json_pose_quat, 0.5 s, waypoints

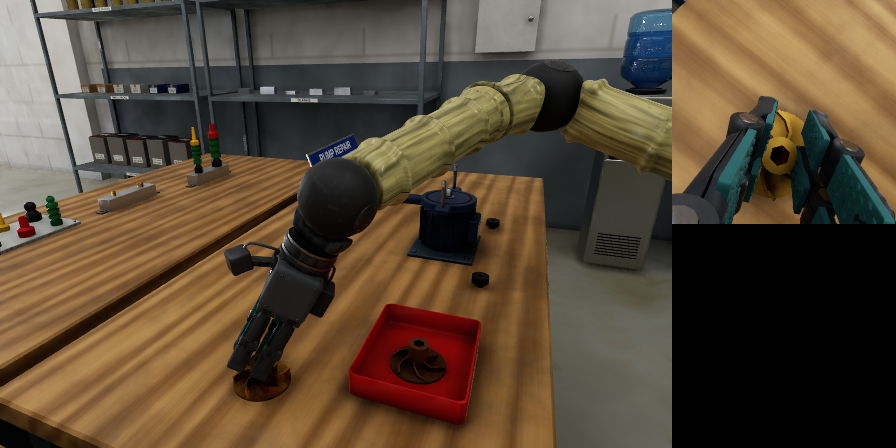R 803 134 44, 43 22 -88, 47 -88 1, 23. Camera 491 471 390, 46 -81 -36, -88 -48 -3
{"arm": {"position": [0.803, 0.134, 0.044], "rotation": [0.055, -0.940, -0.236, -0.240], "gripper": 0.023}}

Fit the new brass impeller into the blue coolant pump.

{"arm": {"position": [0.796, 0.095, 0.121], "rotation": [0.051, -0.944, -0.220, -0.241], "gripper": 0.013}}
